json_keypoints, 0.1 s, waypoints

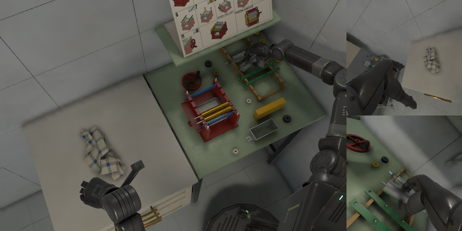R 398 -717 73, 4 -2 -100, 92 -39 5, 29, tips 15 25 124, 24 69 125, 6 69 126, -10 43 56, -22 41 51. L 596 152 387, 0 0 -100, -100 0 0, 96, tips 15 12 123, 21 -106 124, 4 -106 125, -13 -107 122, -28 -104 102. Base. Camera 310 200 1329, 22 -36 -91, -89 -45 -3
{"right": {"points": [392.8, -714.7, 193.2, 375.4, -707.8, 72.2, 420.2, -726.7, 74.5], "thumb": [15.2, 25.2, 124.0], "index": [24.0, 69.0, 125.1], "middle": [5.9, 69.0, 125.6], "ring": [-10.1, 42.6, 56.0], "little": [-21.8, 41.4, 51.0]}, "left": {"points": [596.2, 151.4, 507.2, 537.9, 151.5, 387.3, 653.9, 151.6, 387.1], "thumb": [15.0, 12.0, 123.1], "index": [21.1, -105.7, 124.2], "middle": [4.0, -106.2, 125.3], "ring": [-12.6, -106.9, 121.5], "little": [-28.1, -104.4, 102.2]}, "base": [0.0, 0.0, 0.000]}

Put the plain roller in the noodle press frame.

{"right": {"points": [399.4, -693.8, 215.8, 382.3, -690.6, 95.9, 415.9, -697.2, 95.8], "thumb": [17.1, 48.5, 116.9], "index": [22.7, 58.7, 122.3], "middle": [5.5, 57.1, 121.5], "ring": [-9.7, 41.3, 57.1], "little": [-21.1, 40.6, 51.8]}, "left": {"points": [596.3, 152.2, 506.9, 538.2, 152.2, 386.9, 654.2, 152.2, 386.8]}, "base": [0.1, -0.1, 0.000]}
